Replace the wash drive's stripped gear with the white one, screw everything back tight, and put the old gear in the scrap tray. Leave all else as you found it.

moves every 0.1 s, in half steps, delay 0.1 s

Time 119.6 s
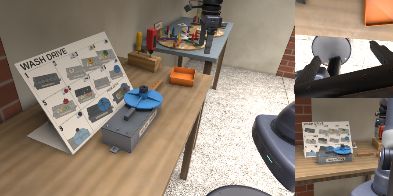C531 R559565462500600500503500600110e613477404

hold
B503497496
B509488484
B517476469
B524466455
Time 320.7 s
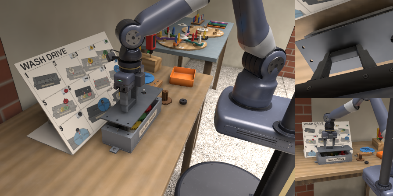C531 R491596397500600500539500592055e558491420

hold
R502506500
R502514500
R502516500
R502512500
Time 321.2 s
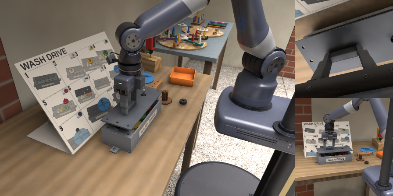C531 R491599397500600500539500592055e557492420

R502508500
R502506502
R502506502
R502506502
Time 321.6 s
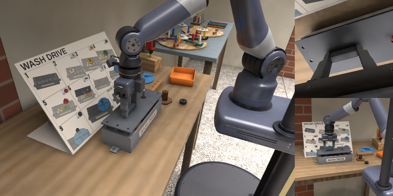C531 R491601397500600500539500592055e556493420

hold
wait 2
R502498502
R502500502
R502502502
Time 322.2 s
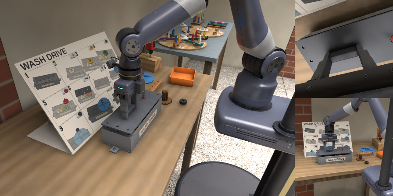C531 R491602397500600500539500592055e555493420

R502504500
R502506500
R502508500
R502508502
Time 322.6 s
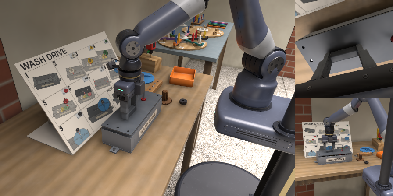C531 R491604397500600500539500592055e555494419

R502508502
hold
hold
R502500502
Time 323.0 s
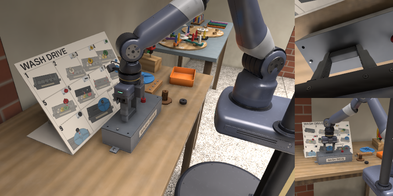C531 R491605397500600500539500592055e554494419

hold
R502500500500500500510
R502500500500500500509
hold
hold
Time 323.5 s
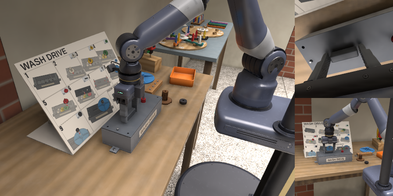C531 R491605397500600500539500592064e554494419

R502496502
R502488502
R502476502
R502468502
R502466500
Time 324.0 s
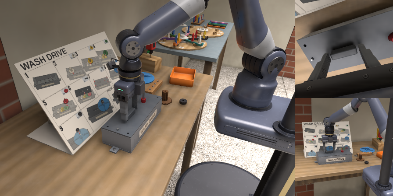C531 R491601397500600500539500592064e556493420

R502478500
R502492500
hold
R502498502
R502498506500500500460
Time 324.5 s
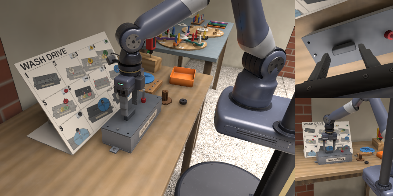C531 R491598397500600500539500592064e557492420

R501500522500500500460
R500500540500500500461
R497500562
R498500578
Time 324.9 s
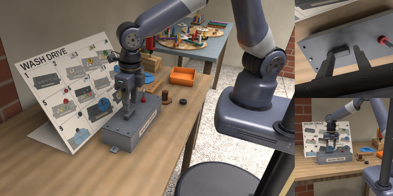C531 R490599405500600500539500592034e557491424

R501502596
R506504610
R516504619
R524502619
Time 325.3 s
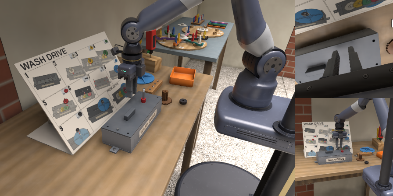C531 R491600428500600499539501592022e558489434

R534502616
R544504614
R551512607
R551520595
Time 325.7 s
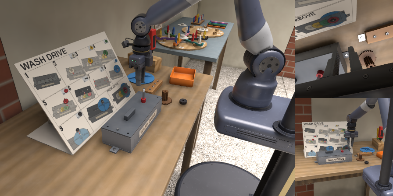C531 R500601453500600499539501592022e563487444

R546532576
R537542556
R522550535
R513550519
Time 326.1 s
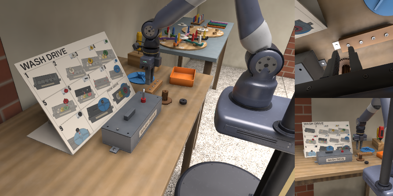C531 R507610466500600499539501592022e562488451

R508542508
R502528502
R500514500
hold
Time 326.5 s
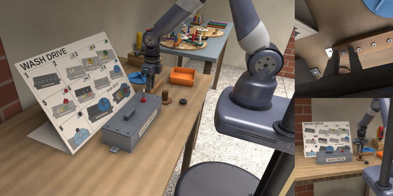C531 R508617467500600500539500592022e557491453

R502500500
hold
R502500500500500500478
hold
hold
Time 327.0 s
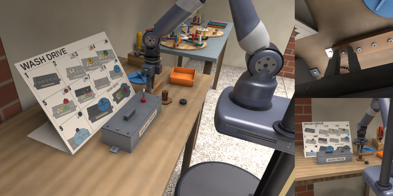C531 R508617467500600500539500592010e558491453

hold
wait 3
R502496500
R500490500
R500476498
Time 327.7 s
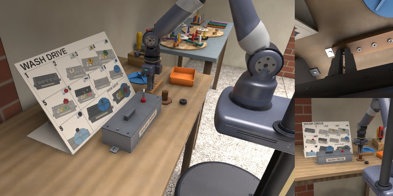C531 R508617467500600500539500592008e558491453

R502462496
R505452488
R507448472
R511454448
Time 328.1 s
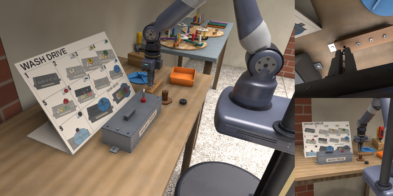C531 R508608465500600500539500592008e565486449

R516462425
R521472407
R521478401
R519484411
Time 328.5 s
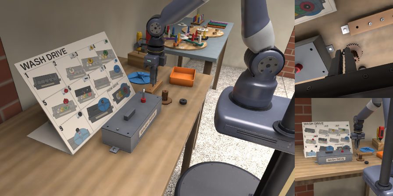C531 R512600447500600500539500592008e572481440

R516486425
R511490446
R508492464
R505496482
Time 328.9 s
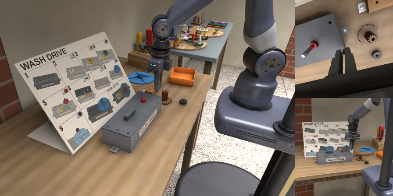C531 R515598433500600500539500592008e575480436

hold
R502500500
hold
R502502500
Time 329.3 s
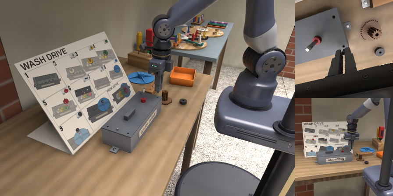C531 R515598431500600500539500592008e576480435

R500510500
R500520500
R500518502
R502512502
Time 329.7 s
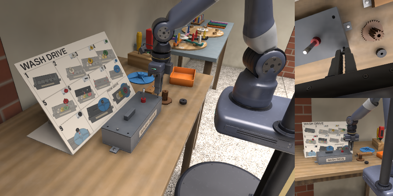C531 R515601431500600500539500592008e573481435

R502510500
R502510500
R500512502
R500512502
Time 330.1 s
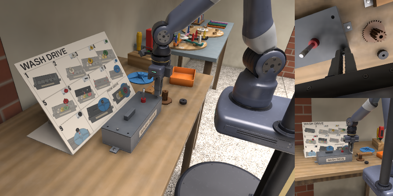C531 R515604431500600500539500592008e571482435

R502508500
R502502500
hold
hold
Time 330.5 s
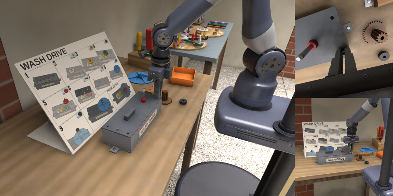C531 R515605431500600500539500592008e570482435

R502500500500500500514
hold
hold
hold
R500488502
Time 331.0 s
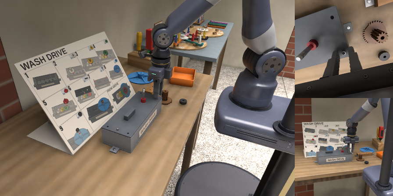C531 R515605431500600500539500592022e570482435

R500472504
R501464512
R501466524
R498476540
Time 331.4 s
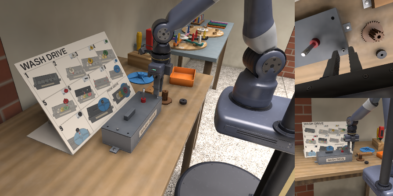C531 R515599433500600500539500592022e575480436

R497490558
R494506576
R493518590
R493526600
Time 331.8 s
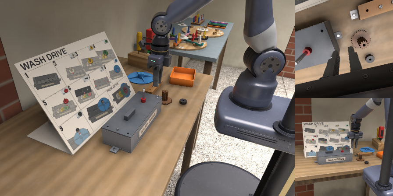C531 R514598446500600500539500592022e573481442

R493530604
R495534596
R496540580
R497546556
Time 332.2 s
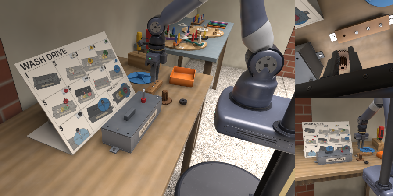C531 R512606468500600499539501592022e566486452

R498548534
R499542516
R500532506
R502518502
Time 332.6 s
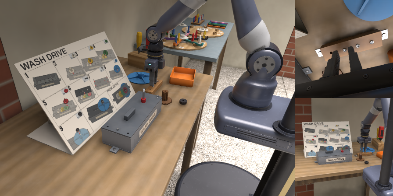C531 R511615474500600500539500592022e560491456

hold
R502500498
hold
R502500500
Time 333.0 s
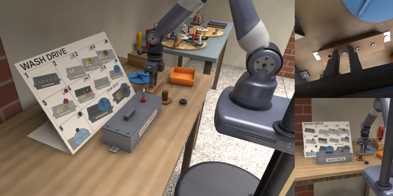C531 R511617474500600500539500592022e559491457

R502500500500498500479
hold
R502500500500500500500
hold
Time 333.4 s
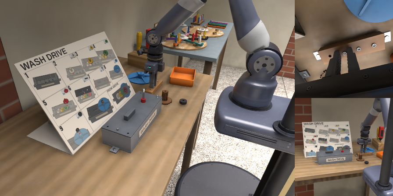C531 R511617474500600500539500592009e559491456

hold
hold
R502498500
R502494502
R502484500
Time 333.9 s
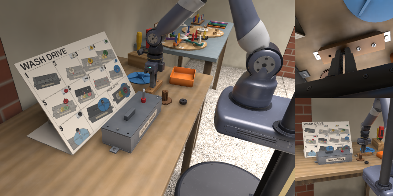C531 R511617474500600500539500592008e560491456

R500470500
R500454494
R503438486
R504432470
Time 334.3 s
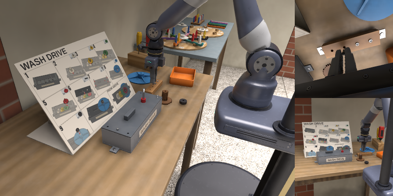C531 R511607473500600500539500592008e566486453

R503436448
R502448424
R501462402
R500476386
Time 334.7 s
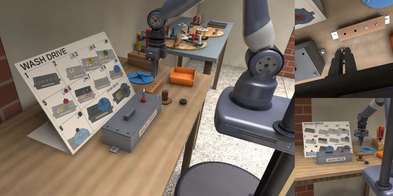C531 R512596460500600501539500592008e572482447

R496488378
R490498375
R484506373
R480508377
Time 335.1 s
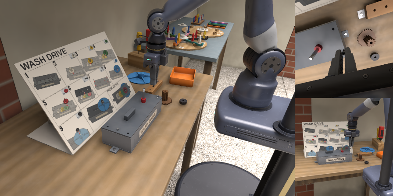C531 R510595430500600501539499592008e574481435

R472506376
R466506378
R462508378
R458508384
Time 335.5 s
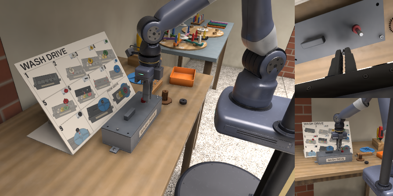C531 R503596403500600501539499592008e566485424

R457506392
R461506408
R466504424
R473504441
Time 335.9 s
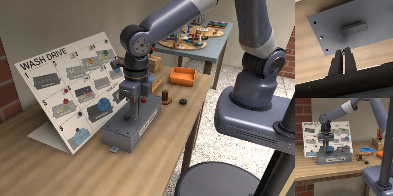C531 R494597382500600500539499592008e558493413

R480502457
R487500475
hold
hold
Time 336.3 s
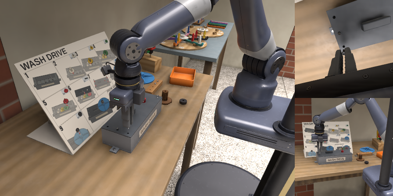C531 R491598375500600500539500592008e556496410

hold
R502510502
R502520502
R502520502
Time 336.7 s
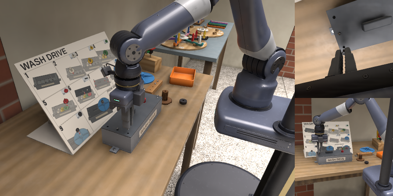C531 R491599375500600500539500592008e555496410

R500512502500500502500
R502508502
R502510500
R502512500
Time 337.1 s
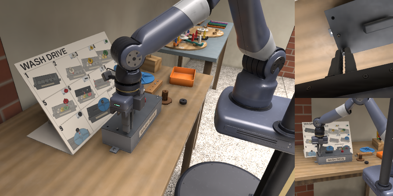C531 R491603375500600500539500592008e554498409

R500512500
hold
R502500502
hold
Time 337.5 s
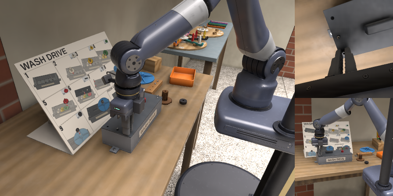C531 R491605375500600500539500592008e553498408

hold
R502498502500500500514
hold
hold
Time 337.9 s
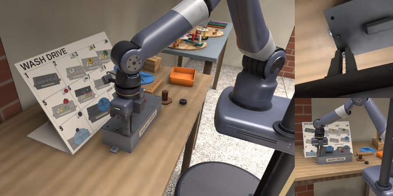C531 R491605375500600500539500592018e553498408

hold
R502488502
R502470504
R501458514
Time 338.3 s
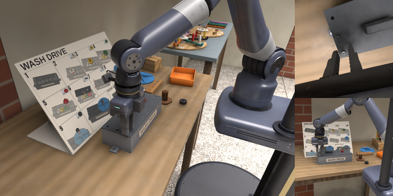C531 R491602376500600500539500592022e554497409

R500460532
R503472554
R502484576
R505498596
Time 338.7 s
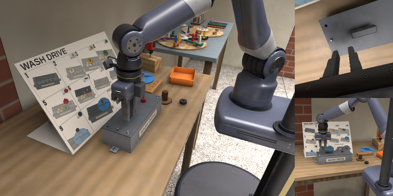C531 R491596387500600500539500592022e558493416

R506508614
R510512623
R514512625
R518512625
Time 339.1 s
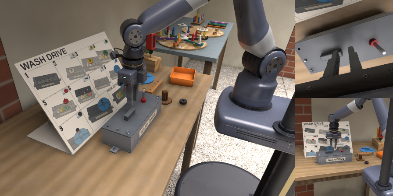C531 R493598413500600500539501592022e560489427

R522512625
R528512626
R534514626
R538514624
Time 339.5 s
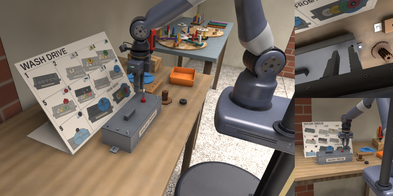C531 R498601440499600500539501592022e562487439

R542512620
R546512617
R548514615
R545518602
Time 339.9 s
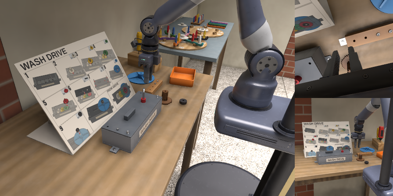C531 R508604466499600499539501592022e565486450

R540524584
R529534562
R518544539
R511544521
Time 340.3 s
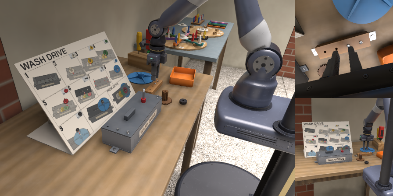C531 R514612481499600500539500592022e564488458

R506534508
R502520502
R500508500
hold
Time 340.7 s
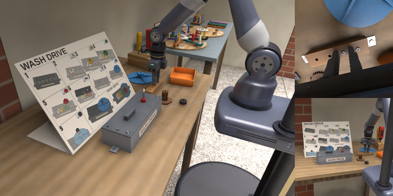C531 R514617482500600500539500592022e561491460

hold
R502500500500500500478
hold
hold
hold
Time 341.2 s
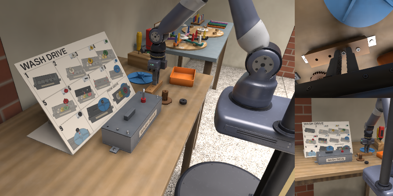C531 R514617482500600500539500592008e561491460

hold
hold
R500498500
R500494498
R500484498
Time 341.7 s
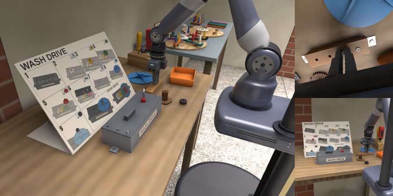C531 R514617482500600500539500592008e561491460

R502472498
R500458494
R495446484
R490444467
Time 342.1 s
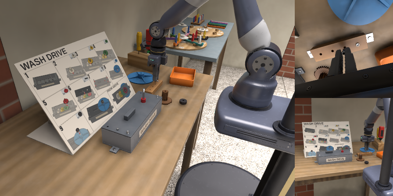C531 R514608480499600500539500592008e566487457

R483450449
R474460425
R467474406
R463484398
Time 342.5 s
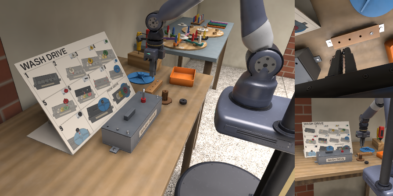C531 R508599464500600501539499592008e569484448

R465492400
R469494410
R474496425
R481496443
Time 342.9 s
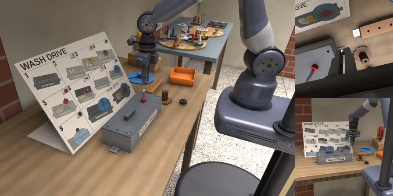C531 R501598444500600501539499592008e566485440

R486498459
R491498476
hold
hold
